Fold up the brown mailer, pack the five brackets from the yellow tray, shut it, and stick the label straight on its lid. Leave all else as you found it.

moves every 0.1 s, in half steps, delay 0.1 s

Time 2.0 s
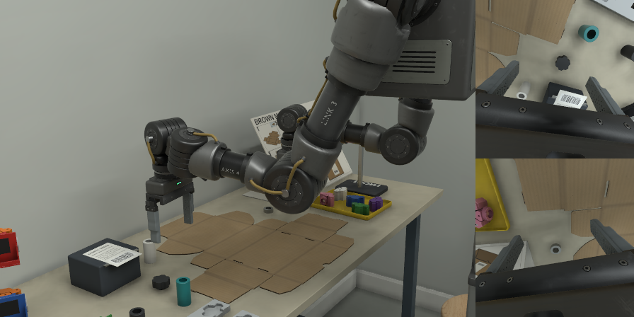C516 R536632631500600500450500413110e603587592 L461620535500600500450500414110e526580497

hold
B496500498
B484500494
B469500489
B455501484
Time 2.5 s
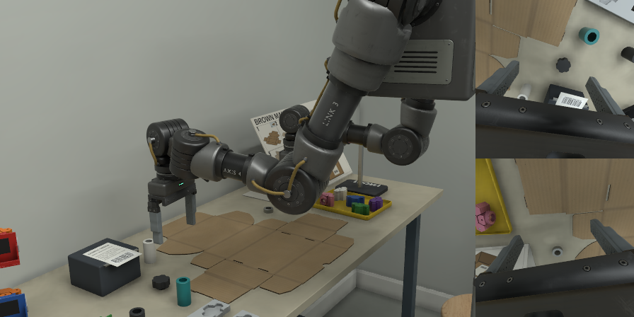C516 R540633630501600500449500414110e605587591 L464621535501600500449500414110e528580496

B446501480
B441501479
B442501480
R496502502 B447501480
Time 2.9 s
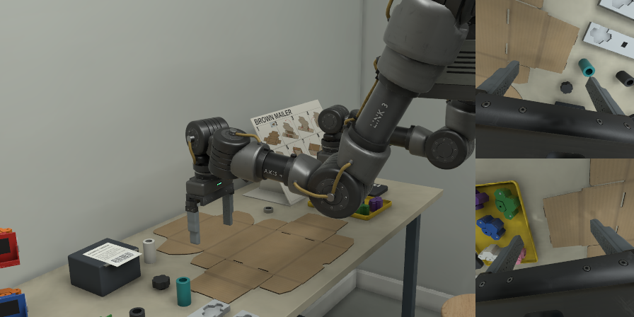C516 R564632622500600500445500417110e627587580 L483620531500600500445500417110e545580489

B458501484
R496502502 B471500490
B487500496
hold
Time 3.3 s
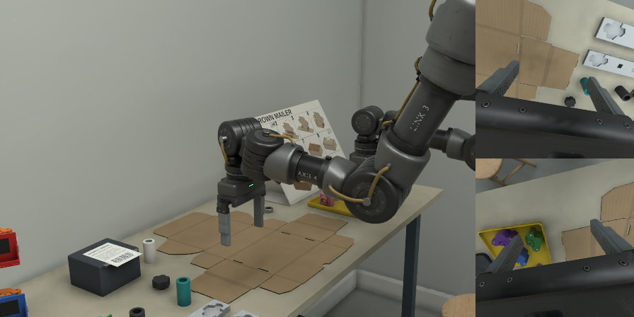C516 R585632615500600500441500419110e646587569 L500620527500600500441500419110e559580482

hold
hold
hold
hold
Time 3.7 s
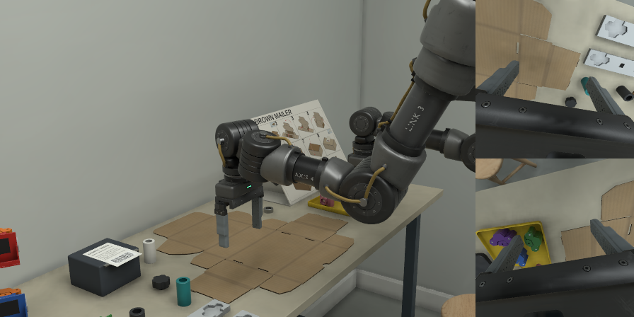C516 R584632615500600500441500419110e647587569 L499621528500600500441500419110e560580482

hold
hold
hold
R492496502506490504462 L496496504504510507462
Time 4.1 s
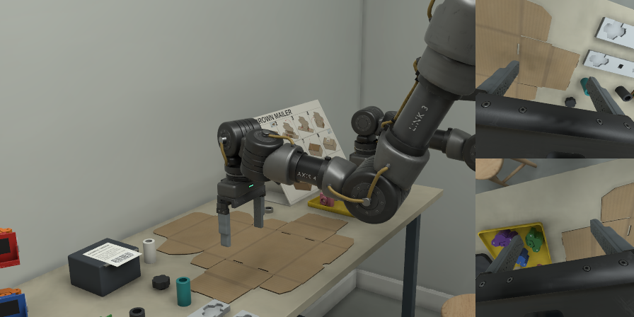C516 R585632615500600500441500419110e647587569 L500620527500600500441500419110e560580482

R487488504513480509500 L495490507505520515500
R480482505519468515500 L492486511509530522500
R472478507525460519500 L486482516510540529500
R463474507530452521500 L480480519512548532500
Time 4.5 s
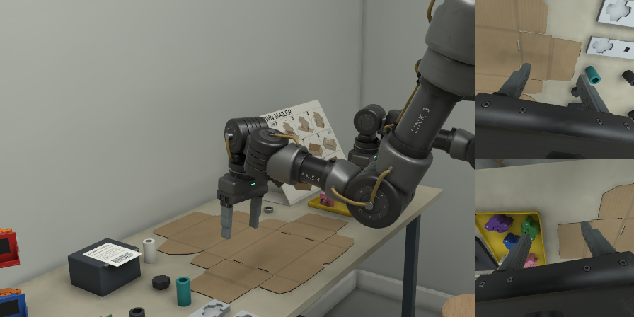C516 R582629616492599509455505411075e649587568 L498618529488599506429496430072e561581480

R460470509534448523500 L479478521512554537500
R458468510535444525500 L481476525513556538500
R461466506535442525500 L484474526511558539500
R458464505536442522500 L486472525510558538500
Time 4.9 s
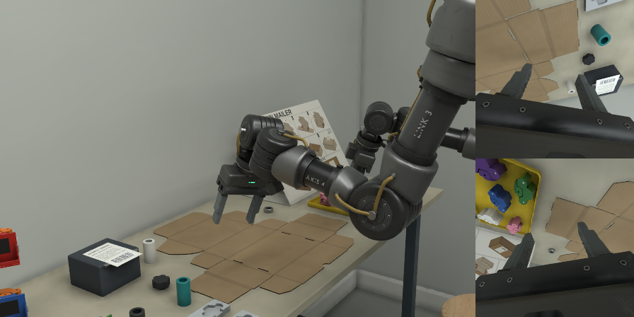C516 R573623618469591526489523403072e658588570 L494613534468592522411478461072e561583471

R457466504535442521500 L483472524508558538500
R458466505534444519500 L484474526505558538500
R457464504534442519500 L484474526503558537500
R456464502535440516500 L486472525501560533500
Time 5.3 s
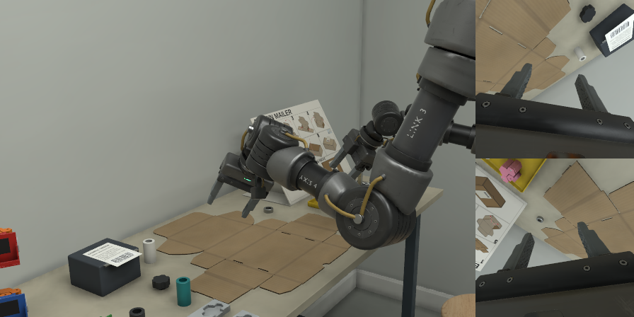C516 R565616618445578529523548415072e665588576 L491608539457580542411454498072e554583457

R458464501534440514500 L487470527499562534500
R458464501535440512500 L489472528496560533500
R458462501534440510500 L488472526493560535500
R457464499534438505500 L488472524489560532500
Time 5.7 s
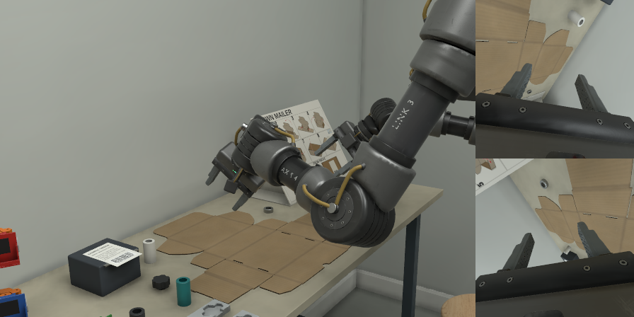C516 R556608618427565519549570447072e668584588 L489602545461571558433434535072e543578448

R457464499533438499500 L488472524488560529500
R459464498533438495500 L489472523482560527500
R459464498533438490500 L490472525479562526500
R460466500532440484500 L489472523474560524500
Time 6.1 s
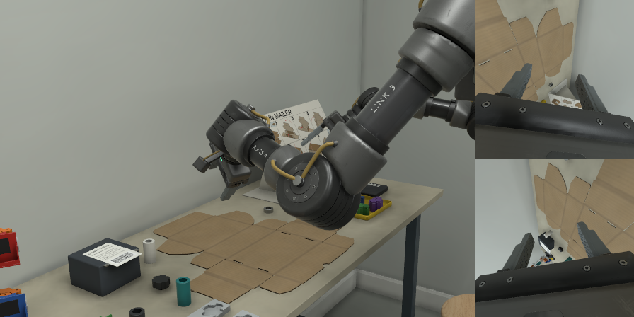C516 R547601617423564500564577491072e662576605 L486596550473571565471429565072e529569448

R458464501530442480500 L490474521471560522500
R460464500529442474500 L490474521467558519500e428412565
R460462500530444467500e378386565 L490472521463556516500e424388572
R461462502529448461500e369358559 L488470520460554513500e429366585
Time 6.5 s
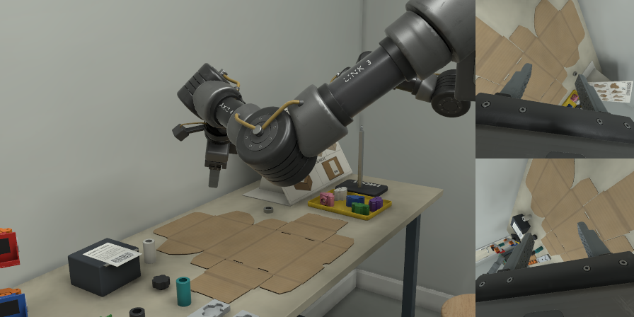C516 R538593617437577486569563536072e643561620 L484591555488581557513445582072e515554459

R461462506528452457500e362342538 L485470519455552509500e446354601
R462460508525458456500e354336504 L487470518453546505500e471354620
R463458507522464455500e353332471 L485466514455540505500e497358631
R470462508518476460500e368352443 L487470511461530502500e523380627
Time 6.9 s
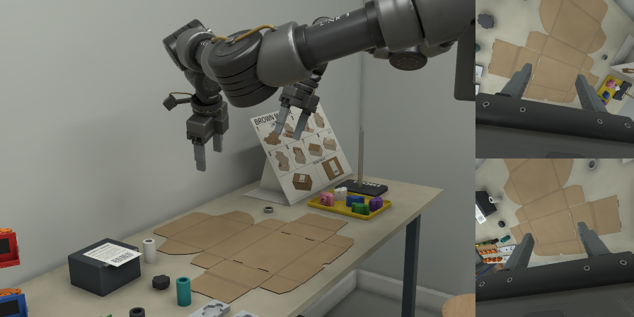C516 R530586618468594486565532569072e615530628 L481585559499595531546473584072e503525479

R478468509516484465500e384380420 L490476507468522498500e548402628
R487482502511490472500e398414399 L495486507474514497500e564424622
R497500495506494477500e416446395 L500494509482508500500e560450597
R498498501505498484500e434470399 L496494506487506502500e553468570
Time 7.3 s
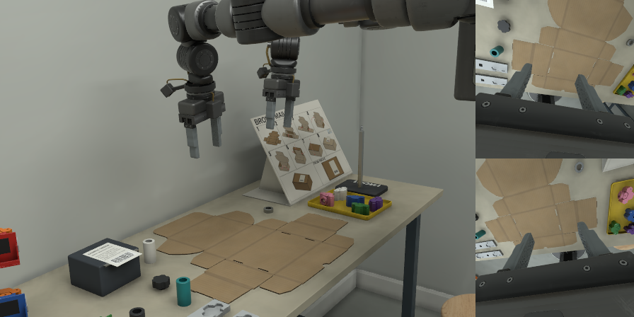C516 R526581618493599492562511578072e590505612 L480581561504599510559490580072e511504505

R487478513508498494500 L490486498489504501500e539476547
R486474512 L489484496494502501500e522486527
Le506498508
hold
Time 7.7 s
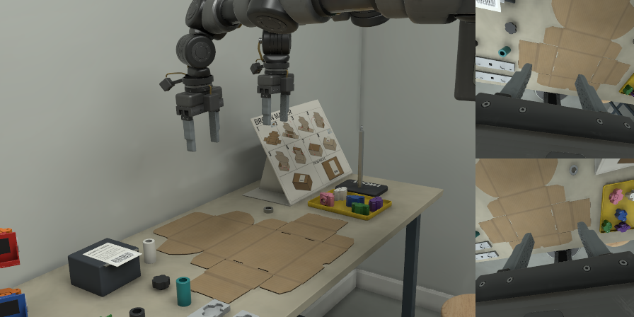C516 R524578620497600496561505579072e580500596 L478578561503600504561495579072e520498516

hold
hold
hold
hold
R502500499 L501500497
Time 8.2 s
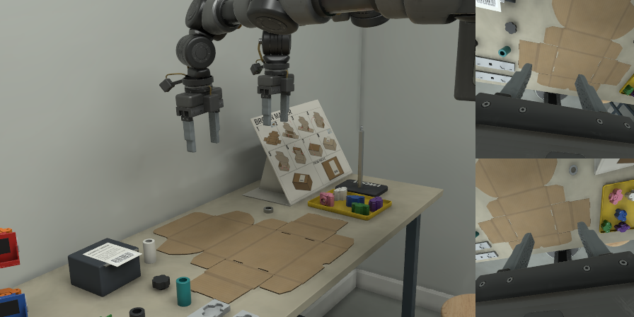C516 R524578620497600496561505579072e580500596 L478579562503600504561495579072e520498516

hold
hold
hold
R500504500 L500504500
R500510500e498512496 L500510500e499510498
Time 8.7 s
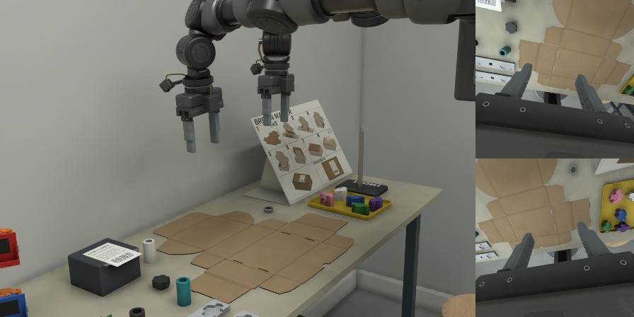C516 R524578620497600496561505579072e580500596 L478579561503600504561495579072e519498516

R501518497e498522496 L502518499e499520498
R500528500e499530498 L499528498e499528498
R500536500e500536500 L500536500e500536500
R500544500e500544500 L500544500e500544500
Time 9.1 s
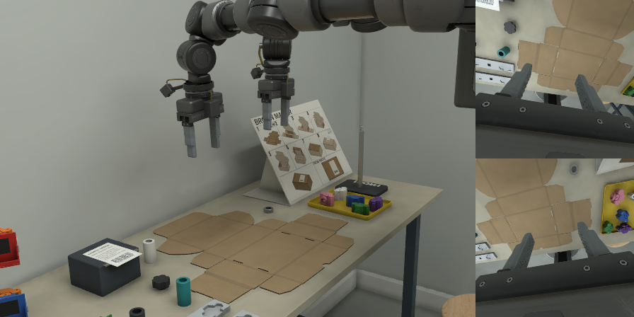C516 R524582620497600496561505579072e580504595 L479582561503600504561495579072e519502515

R500552500e500552500 L500552500e501552502
R500558500e500554500 L500558500e503556501
R500554500e500552500 L500552500e501552502
R500548500e500548500 L500546500e500546500
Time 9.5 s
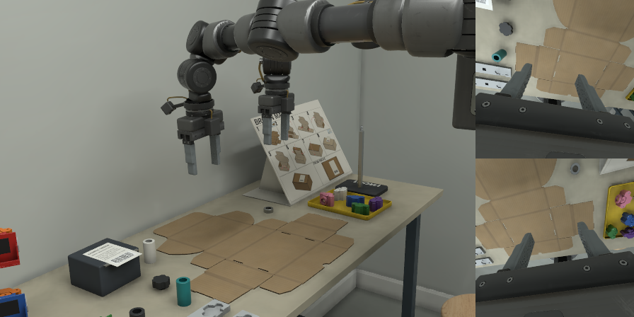C516 R524593620497600496561505579072e580514595 L479594561504600504561495579072e519513516

R500544500e500546500 L500544500e500544500
R502546499e500548500 L500548500e500548500
R502546499e500548500 L500548500e500548500
R500548500e500548500 L500546500e500546500
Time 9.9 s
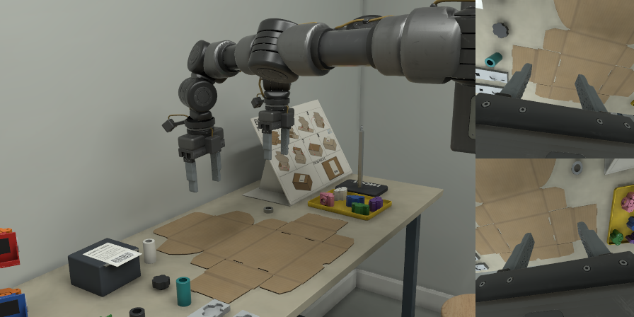C516 R524603620497600496561505579072e580524595 L478604561503600504561495579072e519523516

R498546501e500546500 L500546500e500546500
R500546500e500546500 L500546500e500546500
R502542499e500544500 L502544499e500544500
R502540499e500542500 L500538500e500540500
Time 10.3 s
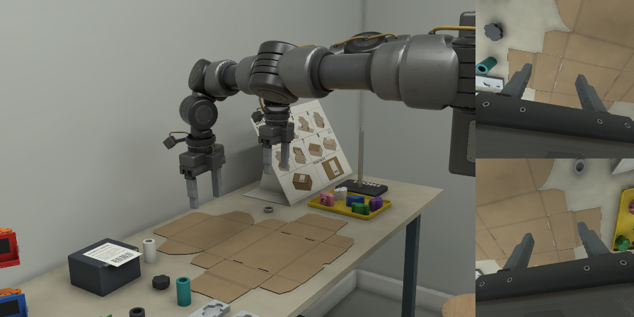C516 R524613620497600496561505579072e580534595 L478614561503600504561495579072e519533516

R500540500e500542500 L500540500e500542500
R500544500e500546500 L500544500e500546500
R500546500e500546500 L500548500e500548500
R500546500e500546500 L500546500e500546500
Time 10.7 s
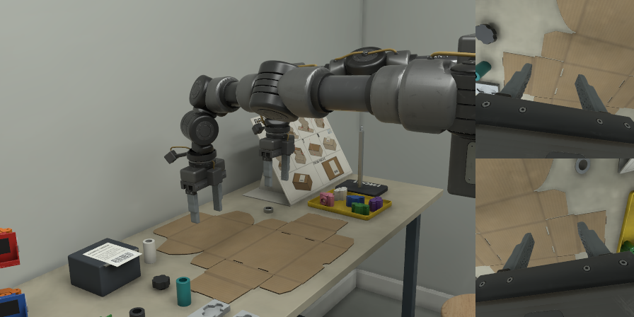C516 R524621620497600496561505579072e580543595 L478621561503600504561495579072e519542516

R500546500e501546502 L500546500e500546500
R500546500e500546500 L500544500e500546500
R500546500e500548500 L502546499e500546500
R500546500e500546500 L502546499e500546500
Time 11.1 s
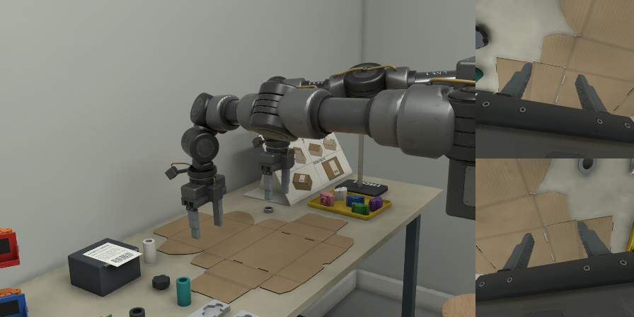C516 R524632620497600496561505579072e580553595 L478632561503600504561495579072e520552516

R500542500e500544500 L500542500e500542500
R500540500e500542500 L500538500e499540498
R502536499e500542500 L500536500e499540498
R502528499e500534500 L500530500e499534498
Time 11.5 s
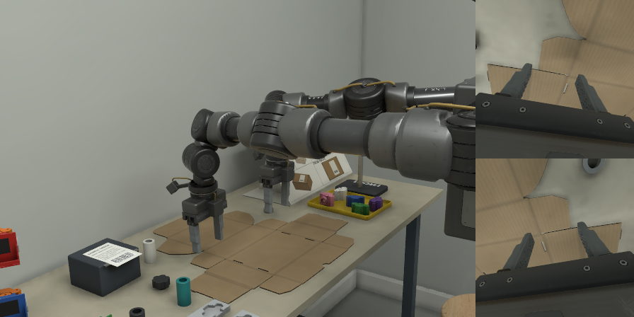C516 R524641620497600496561505579072e580562595 L479642561503600504561495579072e519561516

R500520500e500524500 L500520500e500522500
R500510500 L502510499e500512500
L502504499
hold
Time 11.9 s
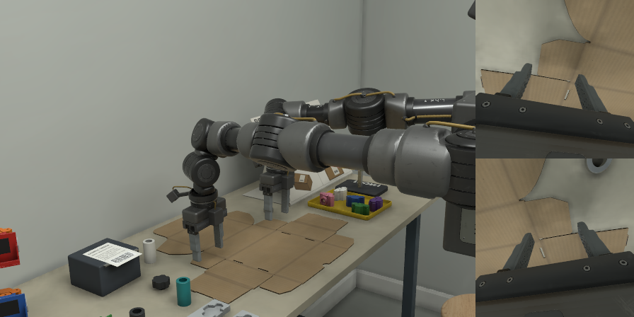C516 R524646620497600496561505579072e580568595 L478646561503600504561495579072e519566516

hold
hold
R500522496499500503500e506510513 L503518501502502499500e488508490
R499538494e513516525 L505532502e487508484
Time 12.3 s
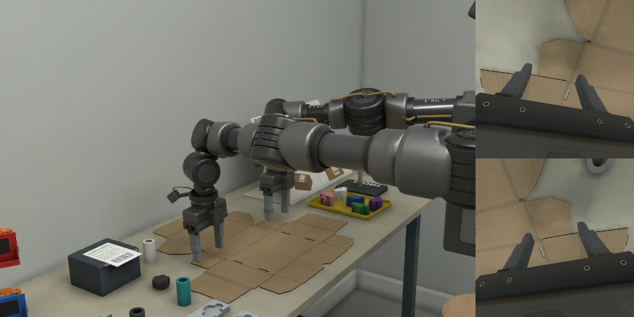C516 R524646620497600496561505579072e580567595 L478646561503600504561495579072e519566516

R499536494 L505534502
R496520496 L504522504
R494510492 L505510506
R492506488e497502495 L509504509e501498502
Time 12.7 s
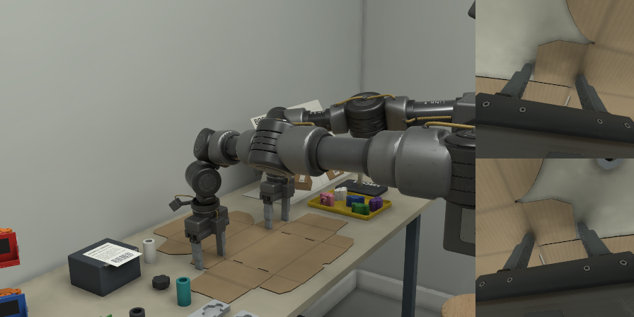C516 R524652619496600496561506579073e581570597 L479652562503600504561494579073e518568514

R493504490501502497500 L507504510496500502500
R495502494506500495500 L503502505494500505500
R496500496512500492500 L503498505489500510500
R496496496513500489500 L504494504487500511500
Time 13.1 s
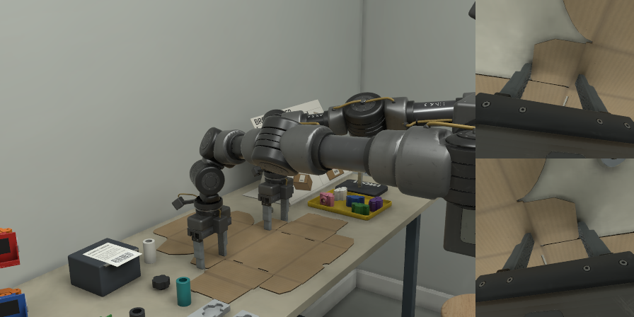C516 R523652618499600500562501579073e579570594 L480652562500600501561499579073e520568516

R495492494513500489500 L505490506487502509500
R495486494510500493500 L504486509490502507500
R493478490 L507478510e512484510
R493476490e499474503 L509476509e494472496
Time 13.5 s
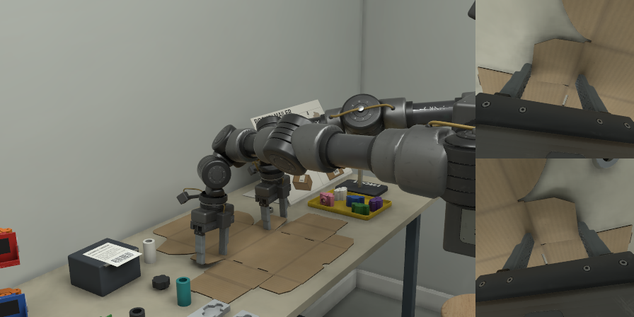C516 R523649618506599508562490578073e576570587 L480649563494599492561511578073e527569523

R501494497492500506500e513472540 L503492501508500494500e472480476
R508514507484500513500 L494512492516500487500e450492454
R505524511480500514500 L489526492519500484500e446500446
R502526508480498514500 L493526495520500486500e455510451
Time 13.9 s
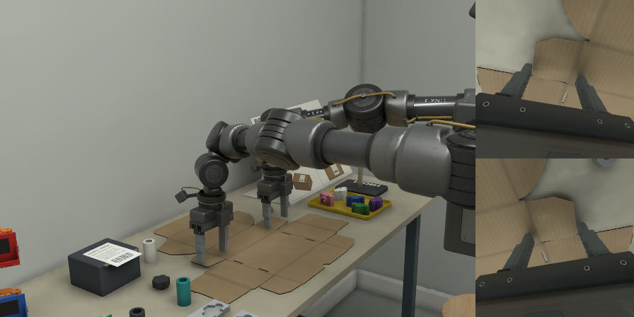C516 R523649618501600502562498579072e579565594 L480649562499600498562502579072e522565518

R498516496487500511500 L501516502513500491500e477512471
R496504491 L504504504e491504491
R495498489495500503500 L508496507503500496500e496498497
R494488492491500504500 L507486510505500493500e490486489
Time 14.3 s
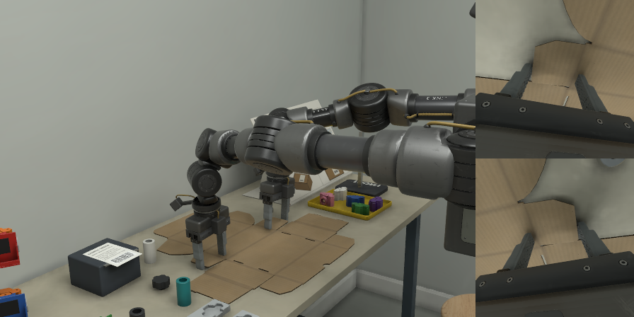C516 R523652618495600495561507579073e584566603 L480652562504600506561493579073e516566512

R491474491488500508500 L507474510511500490500e481478476
R491462487487500511500 L511464513513502489500e477478471
R488456481484498513500e525474537 L515456517516502487500e480476474
R485460479484498513500 L519460520516502487500e483482475
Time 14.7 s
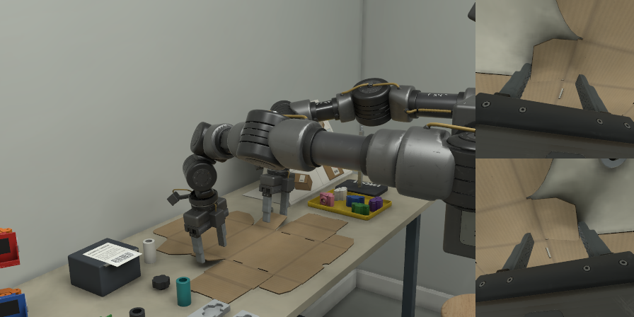C516 R522646617490599488561516578073e587563608 L481646563509599512561485578074e513563508

R478458473482500513500 L521460528518500487500
R478468471482500513467 L522470527517500485467
R481472476480500514500 L519472524517500485500
R482476478480500514500 L518476522520500486500
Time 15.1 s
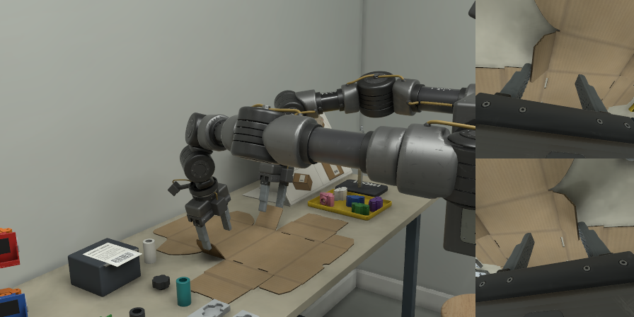C516 R518638612481595477559530575065e591559614 L484638568519595524559470575072e510559503

R485488479481500516500 L520486521521500485500
R480496474479500517500 L519494524521500483500
R477504471478500518500 L523504529522500482500
R473510469478500518500 L527512536522500482500
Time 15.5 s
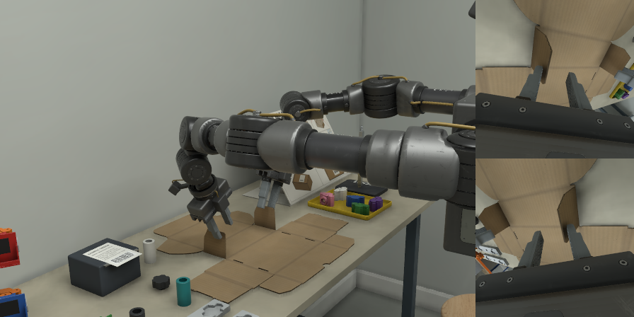C516 R515636608472590465555544571040e595561619 L488635572527590535555455571040e506561498

R475518468478500518500 L525520532522500482500
R478526469479500515500 L523524529521500483500
R484530477486500512500 L517528521514500488500
R487528482494500505500 L515528517
